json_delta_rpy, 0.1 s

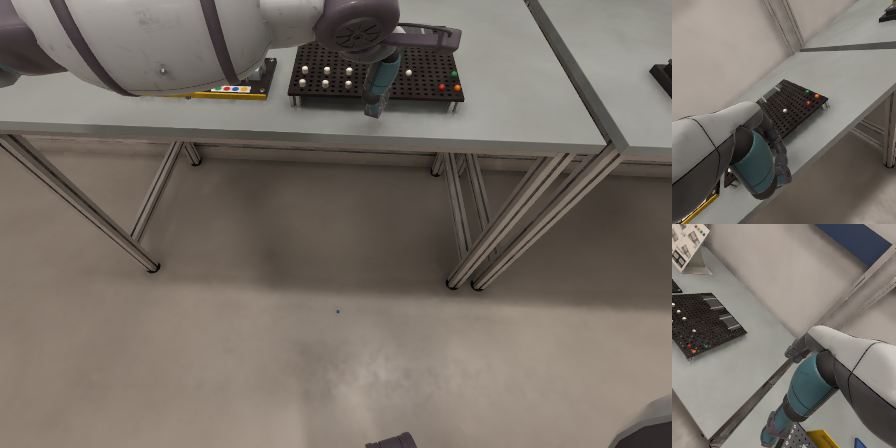R 602 -676 1138, 0 0 -100, 100 0 0, 119, tips 21 -14 152, 30 130 154, 6 130 155. L 660 -223 869, 5 -4 -100, -84 55 -6, 0, tips 24 -49 133, 28 -66 135, 9 -54 85. Base. Head -17 57. Camera 246 -21 1208, 52 -16 -84, -30 -96 0

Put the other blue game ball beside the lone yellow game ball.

{"base": {"forward": -20.1, "left": 0.0, "turn_left": 0.0}}
